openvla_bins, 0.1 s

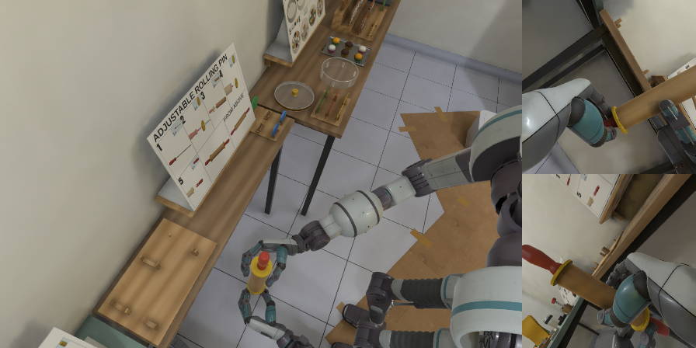R -7 320 1043, -43 73 -53, -90 -40 17, 57, tips 22 19 153, 29 97 154, 6 97 154. L -20 395 1132, -17 -84 51, 98 -12 13, 18, tips 20 -38 153, 29 -74 155, 6 -78 155. Base. Camera 1804, 6 -55 -83

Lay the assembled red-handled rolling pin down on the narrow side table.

128 128 128 128 128 128 124 128 128 128 128 128 128 128 128 128 128 128 128 128 128 128 6 128 128 128 128 128 128 128 128 128 128 128 128
